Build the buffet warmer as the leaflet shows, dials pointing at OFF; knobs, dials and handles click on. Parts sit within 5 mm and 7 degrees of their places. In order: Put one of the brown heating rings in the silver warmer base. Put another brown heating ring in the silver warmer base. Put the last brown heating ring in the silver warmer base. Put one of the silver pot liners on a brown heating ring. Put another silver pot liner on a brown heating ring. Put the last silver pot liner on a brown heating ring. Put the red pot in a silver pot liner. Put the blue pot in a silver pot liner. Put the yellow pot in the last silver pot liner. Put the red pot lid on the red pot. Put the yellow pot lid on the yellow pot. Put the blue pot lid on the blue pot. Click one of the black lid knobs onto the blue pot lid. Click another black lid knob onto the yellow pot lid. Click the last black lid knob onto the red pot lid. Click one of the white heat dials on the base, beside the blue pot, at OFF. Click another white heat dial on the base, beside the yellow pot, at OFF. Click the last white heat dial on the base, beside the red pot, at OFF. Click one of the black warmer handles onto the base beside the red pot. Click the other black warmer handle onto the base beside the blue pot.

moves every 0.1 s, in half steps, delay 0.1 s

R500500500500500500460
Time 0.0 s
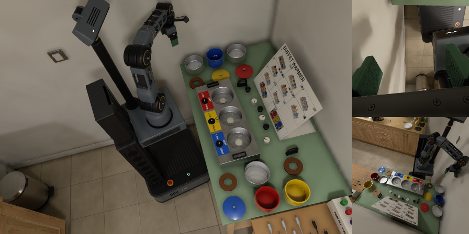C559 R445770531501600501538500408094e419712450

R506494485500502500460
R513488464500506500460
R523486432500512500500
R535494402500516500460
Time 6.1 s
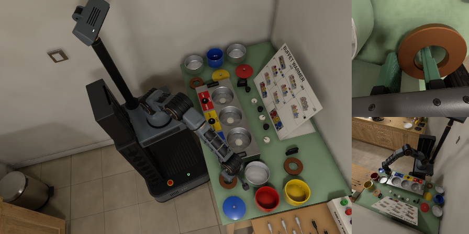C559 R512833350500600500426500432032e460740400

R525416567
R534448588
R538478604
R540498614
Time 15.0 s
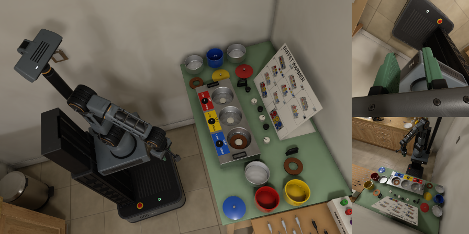C559 R433798366499600500449499414035e364712400

B499499427
B499499431
B499499436
B499499444
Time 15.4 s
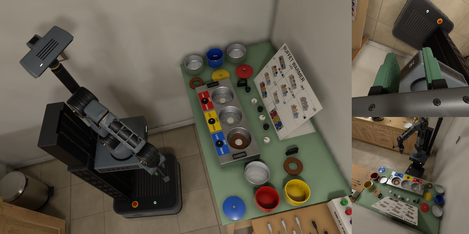C559 R425798349499600500432499427035e365712397

B499499451
B499499458
B499499466
R502500502 B499499474
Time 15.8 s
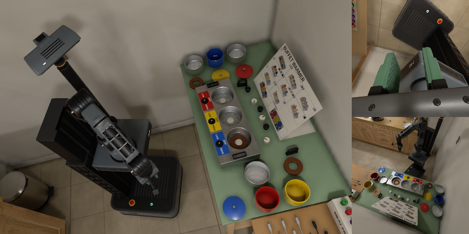C559 R417798339499600500422499438035e365712395

B499499484
B500499493
B505499503
B516499514
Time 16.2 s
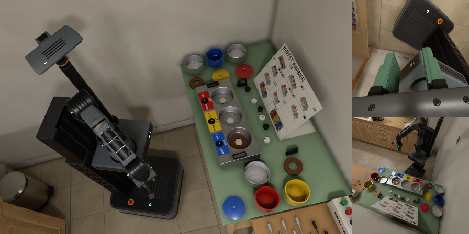C559 R415798336499600500419499441035e365712394

B529500529
B541501546
R502500502 B550502556
B557503560
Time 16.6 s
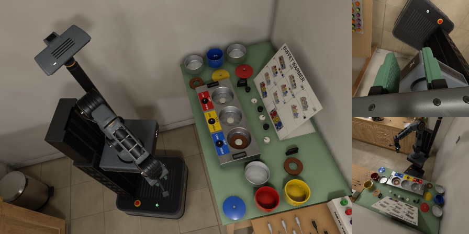C559 R432798339499600500423499436035e376712393

R502500502 B562504563
R502500502 B564505563
B562505560
B556505553
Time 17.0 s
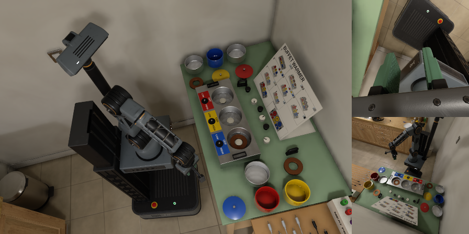C559 R468798351499600500435499424035e402712394

B548504544
B538504533
B526503522
R498500498 B513503509
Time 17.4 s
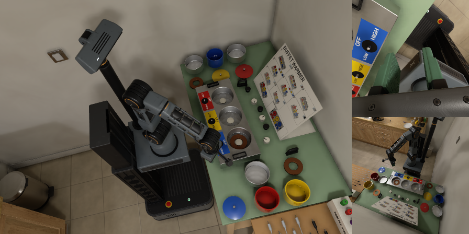C559 R492798363499600499445499417035e423712399

hold
hold
hold
R500500500
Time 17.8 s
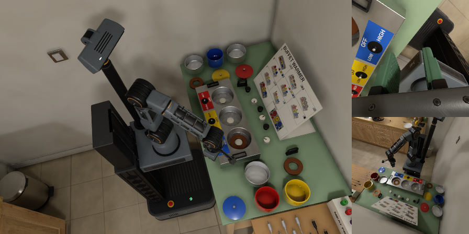C559 R493798364499600500445499416035e426712400

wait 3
B500500500
R500498500
Re494512503
Re491524505
